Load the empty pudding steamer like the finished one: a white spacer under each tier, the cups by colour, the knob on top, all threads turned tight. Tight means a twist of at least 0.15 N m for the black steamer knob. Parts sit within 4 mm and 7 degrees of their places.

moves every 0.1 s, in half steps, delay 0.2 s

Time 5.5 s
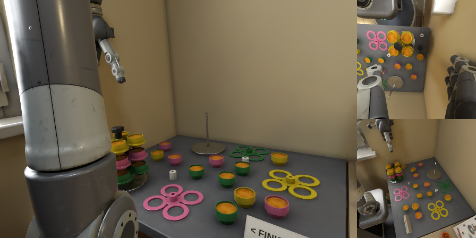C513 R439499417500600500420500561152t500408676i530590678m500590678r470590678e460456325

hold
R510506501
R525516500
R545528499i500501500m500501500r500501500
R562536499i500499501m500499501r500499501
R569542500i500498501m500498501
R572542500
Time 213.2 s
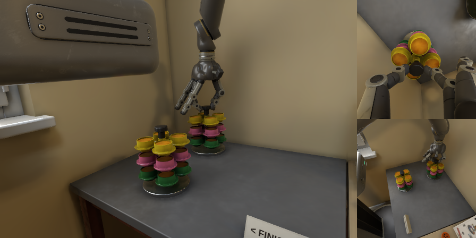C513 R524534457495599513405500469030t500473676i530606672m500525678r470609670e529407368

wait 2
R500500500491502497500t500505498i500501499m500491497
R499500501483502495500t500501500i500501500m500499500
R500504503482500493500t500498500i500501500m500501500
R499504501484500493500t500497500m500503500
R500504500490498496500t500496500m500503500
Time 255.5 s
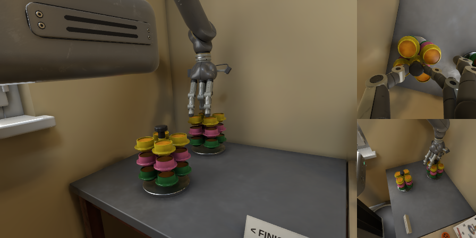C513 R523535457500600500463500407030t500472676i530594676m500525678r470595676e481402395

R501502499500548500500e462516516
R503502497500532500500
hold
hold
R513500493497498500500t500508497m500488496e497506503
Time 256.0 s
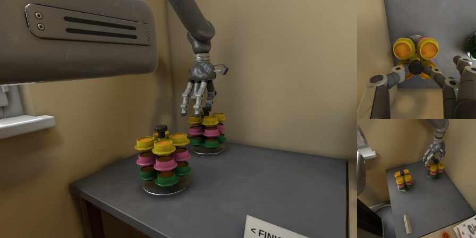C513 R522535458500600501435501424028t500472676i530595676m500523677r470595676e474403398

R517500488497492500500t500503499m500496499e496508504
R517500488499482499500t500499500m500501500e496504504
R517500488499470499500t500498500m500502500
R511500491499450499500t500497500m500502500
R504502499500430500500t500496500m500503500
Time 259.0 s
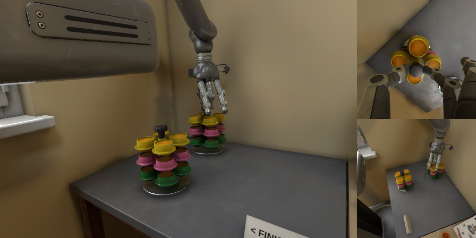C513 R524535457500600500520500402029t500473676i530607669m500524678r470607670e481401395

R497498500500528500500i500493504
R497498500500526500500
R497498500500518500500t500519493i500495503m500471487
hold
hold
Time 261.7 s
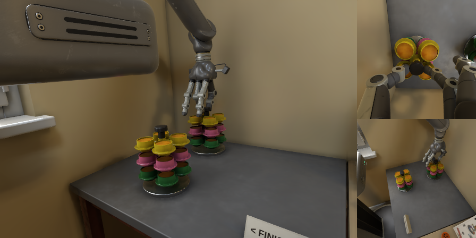C513 R523535457499600500439500421031t500472676i530594677m500526678r470600675e472405399

R500500500t500492500i500515492m500507500r500512493
Rt500494500i500517491r500518488
Ri500517490m500504500r500517488
Ri500516489r500510492
R499498499i500514490r500506495
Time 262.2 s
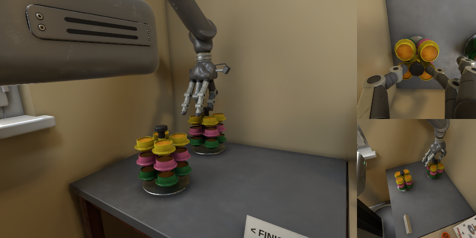C513 R523535457500600500438500422044t500465676i530605671m500533678r470610669e472405399

R499482496i500510492r500506495
R496466490500498500500
R484452473500488500500
R471446455500474500500r500505496
R459450436500464500500i500501499r500505496
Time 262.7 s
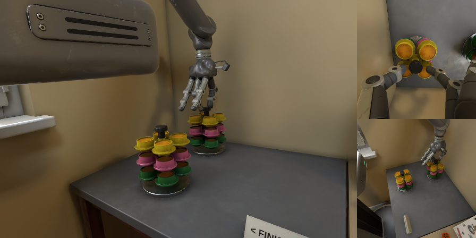C513 R523531456499600500438500421047t500464676i530623658m500534678r470616664e471402397

R452462423500458500500r500505496e489424437
R451476419500454500500r500505495
R449486417499452499500
R446492414497450500500i500502498r500504496
R444496415497450500500r500503497
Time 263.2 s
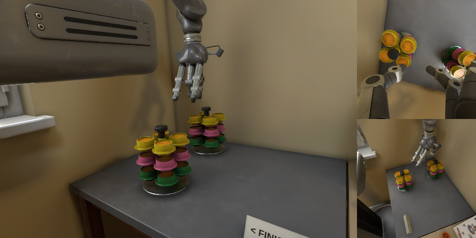C513 R512520439500600501469501405047t500464676i530623658m500534678r470621660e467383382

R446500414499450501500r500503497
R448504416499450501500
R449508414497454500500r500503497
R448512416499456499500r500503497
R451520421500460500500r500506495
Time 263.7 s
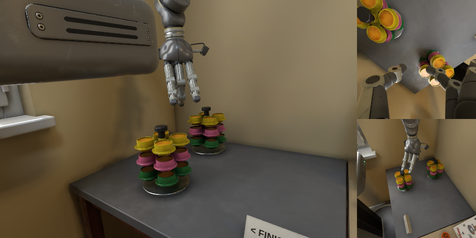C513 R497519415500600501517501401047t500464676i530623659m500534678r470619662e466370365

R457526430499466501500
R470528448499476501500r500507493
R478528468499488501500r500503497
R490518485r500502498
R497506494r500504496
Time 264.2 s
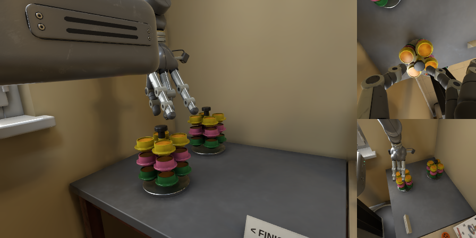C513 R485525395500600501550501413047t500464676i530623659m500534678r470623658e466366358

hold
Rr500504496
Rr500503497
R501500501
R501500501
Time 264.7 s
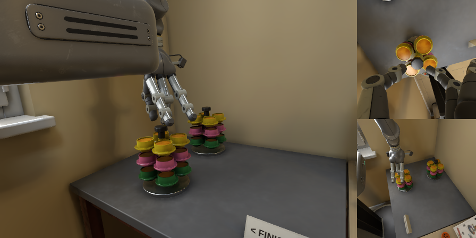C513 R483527393500600501551501414047t500464676i530623659m500534678r470622659e466367359

R501500501r500503497
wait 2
R500500500
Rr500503497
R501504499
R504514499499498499500
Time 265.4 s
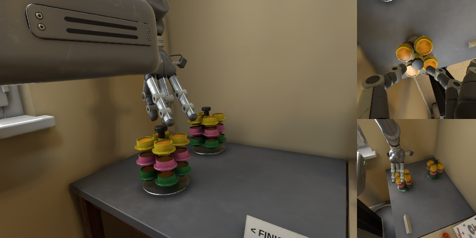C513 R483527393500600501551501414047t500464676i530623659m500534678r470621661e466367359

R504524499r500503497
R503528500
R501528499r500503497
R500526500r500503497
R500520500r500503497
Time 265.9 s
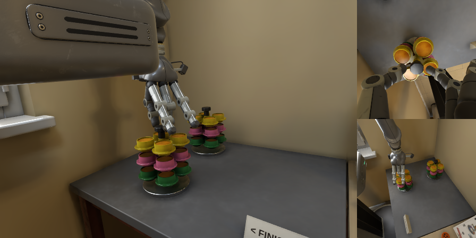C513 R484533393500600500552500414047t500464676i530623659m500534678r470618662e468370364

R500514500r500503497
R501508499
R500504500r500505496
Rr500506495
hold
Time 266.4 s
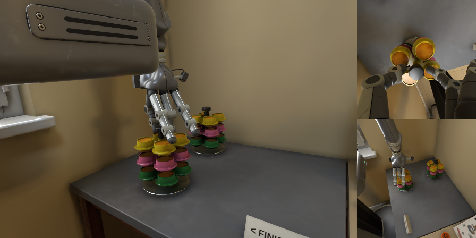C513 R484537393500600500552500414047t500464676i530623659m500534678r470616665e471373369

Rr500505496
Rr500505496
Rr500505496
R500498497r500503497
hold
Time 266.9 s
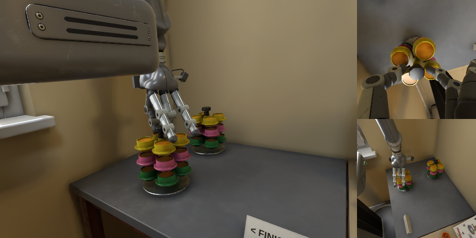C513 R484537393500600500552500414047t500464676i530623659m500534678r470622659e471373369

hold
hold
Rt500504500i500502498m500496500
Rt500512500m500488500
R500500500t500512500m500488500
Rt500512500m500488500
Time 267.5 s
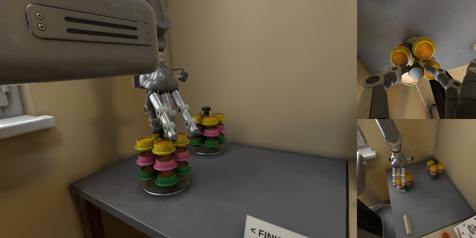C513 R484537393500600500552500414046t500464676i530623659m500533678r470624657e471373369

Rt500502499i500502498m500497499
Rt500510496i500499500m500484493r500495504
Rt500520491i500496503m500470485r500493506
Rt500525489i500494505m500464481r500492506
Ri500494504m500466483r500492506
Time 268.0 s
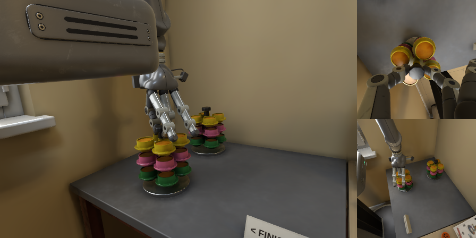C513 R484537393500600500552500414026t500473676i530621660m500523678r470624658e471373369

Rt500525490i500495503m500464483r500492506
R501492499i500496503r500492505
R501488499r500492505
R501482499i500502499m500465482r500492505
R501478499m500464481r500492505
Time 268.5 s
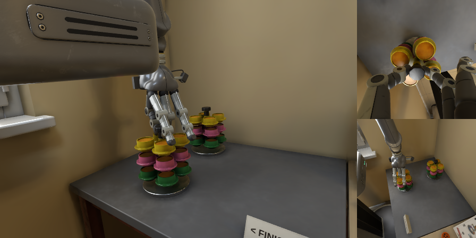C513 R484538393500600500552500414021t500476675i530606671m500520677r470611667e471373370

R500474500r500492505
R499472499t500525489r500492504
R499476499
R500464500
R501466499r500497501
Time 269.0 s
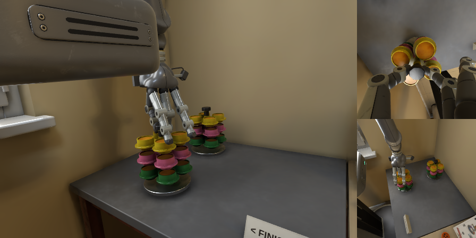C513 R484536393500600500552500414022t500475675i530608670m500520678r470599674e470372368

hold
hold
R493486502
R484484502
R476484502
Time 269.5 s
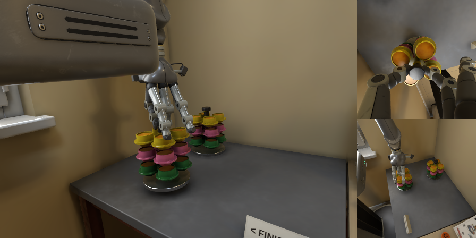C513 R484533393500600500552500414022t500475675i530608670m500520678r470594676e468370365

R470484505
R465484505
R458484506
R451484508
R446484509
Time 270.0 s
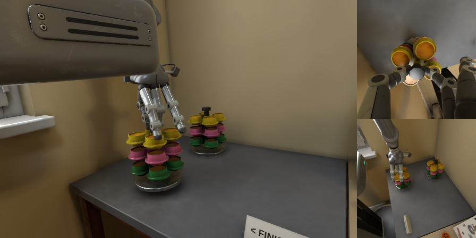C513 R476533395500600500552500414022t500475675i530608670m500520678r470594676e462370366

R445484511
R445484511
R446484509
R451484508
R455486506
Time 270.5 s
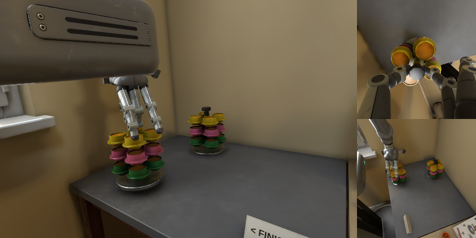C513 R462533397501600500552500414022t500475675i530608670m500520678r470594676e453371366

R462490505
R477498503
R493504502
R501504499
R504498499
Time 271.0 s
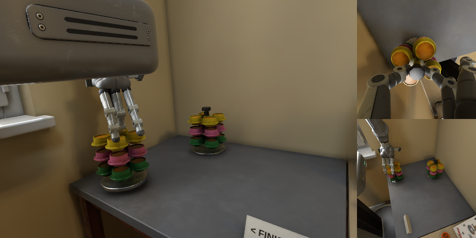C513 R451535400501600500552500414022t500475675i530608670m500520678r470594676e445373367

hold
hold
R504492501
hold
R503508500t500518493m500472487
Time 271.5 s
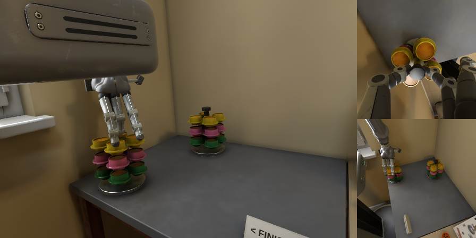C513 R451537400500600500552500414020t500477675i530608670m500520677r470594676e446374369

Rt500506498m500490497
Rt500498501m500499500
R509504506t500496501m500501500
Rt500494501m500501499
Rt500492501m500501499
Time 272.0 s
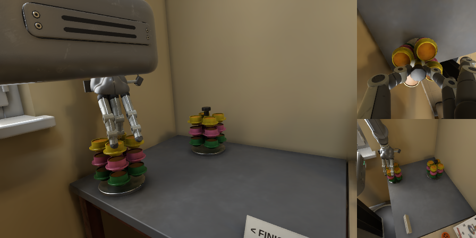C513 R450538399500600501552501414022t500479674i530608670m500523678r470594676e446374370

Rt500485502i500508494m500508499r500514493
Rt500483502i500512491m500509499r500517491
Rt500483502i500512491m500509499r500521488
Rt500486501i500509493m500503500r500517488
R500500497t500490502i500506495m500500501r500513490
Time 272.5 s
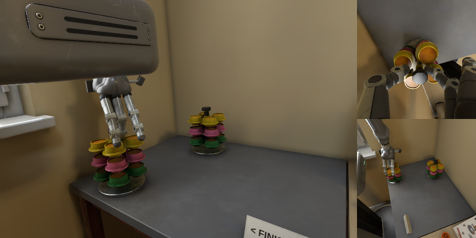C513 R451538400500600501552501414042t500467675i530616664m500532677r470608670e447374370

R501484496i500504496m500498501r500506495
R501460496e498474462
R500434497499496499500t500506500i500502498r500504496e501460436
R501420499500494500500t500508499e503456419
R511424497500490500500t500508499i500503497e513462423
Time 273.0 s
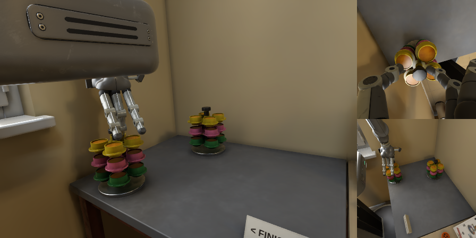C513 R451534400500600500552500414055t500456677i530621660m500534678r470622659e446372366

R527436498499488499500i500504496r500504496e526470439
R558452495499484499500t500503500e536478457
R588466493499480499500e542486471
R603478491500478500500
R606484491500478500500
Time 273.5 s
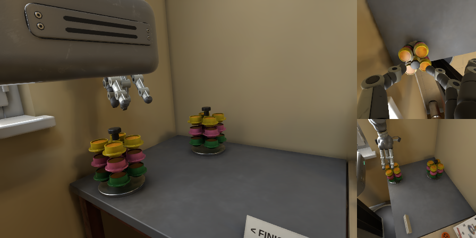C513 R458515399501600500561500420046t500464676i530621660m500533678r470621660e452362347

R606484491499478499500
R607482493499478499500
R607480493499478499500
R607480493499478499500
R603480491499480499500
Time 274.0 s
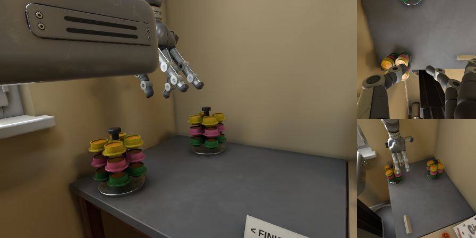C513 R487509397500600500576500435045t500465676i530621660m500533678r470622660e463360344

R596480493499484499500
R578482495501488499500
R557488496501494499500
R528494497
R508498500499500499500
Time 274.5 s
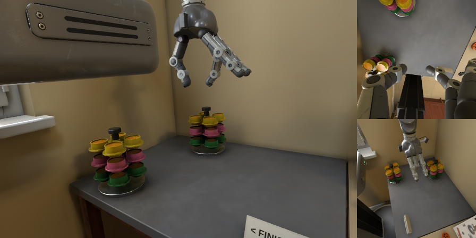C513 R513504395500600500586500449045t500465676i530621660m500533678r470622660e471361345

hold
hold
hold
hold
hold
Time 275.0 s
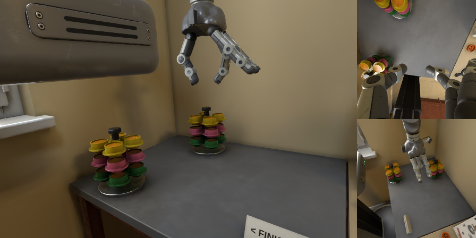C513 R517503394500600500587500450045t500465676i530621660m500533678r470622660e472361345

hold
hold
hold
hold
hold
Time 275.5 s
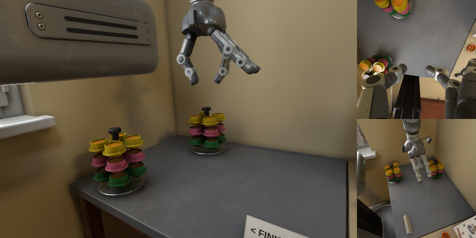C513 R517503394501600500586499450045t500465676i530621660m500533678r470622660e472361345

hold
hold
hold
hold
hold
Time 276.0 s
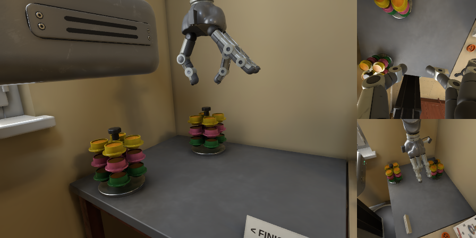C513 R517503394501600500586499450045t500465676i530621660m500533678r470622660e472361345

done
